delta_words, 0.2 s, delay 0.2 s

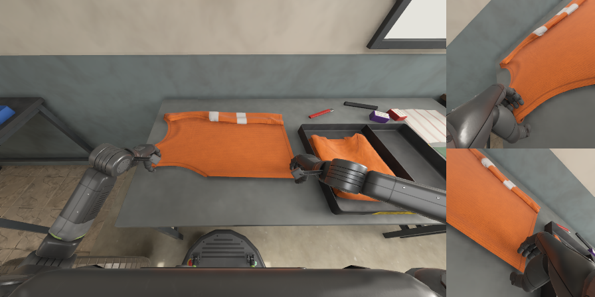R 283 526 270, 0 100 0, 1 0 100, 42, tips 15 19 124, 21 76 126, 4 75 125, -12 76 122, -27 78 110. L -278 527 319, 1 100 1, -1 1 -100, 42, tips 15 -19 124, 21 -75 126, 4 -76 125, -12 -76 122, -28 -78 109. Base. Head 0 50. Camera 560, 0 80 60, 100 0 0

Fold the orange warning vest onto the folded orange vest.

R right 2 down 16 near 8 ccw 1 open 1t500500500i500500499m500500500r500500500l500500500 L left 5 down 14 near 2 ccw 1 tipleft 1 open 1t500501500i500500500m500500500r500500500l500500500 B500500500
